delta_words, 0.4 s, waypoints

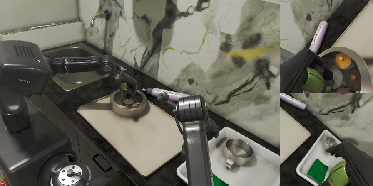R 206 529 530, 0 100 0, 68 0 73, 96, tips 15 -12 123, 21 106 124, 4 106 125, -13 107 122, -28 104 102. L -19 687 1009, 0 100 -1, -92 0 -38, 12, tips 16 -27 124, 16 -64 125, 7 -45 63, -10 -43 56, -22 -42 51. Base. Camera 768, 3 55 83, 100 -6 0

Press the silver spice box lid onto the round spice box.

R left 1 up 1 near 2 L left 2 down 26 near 2 tipleft 1 close 12t501481494i502517494m500500501r500500500l500500500 B500500500
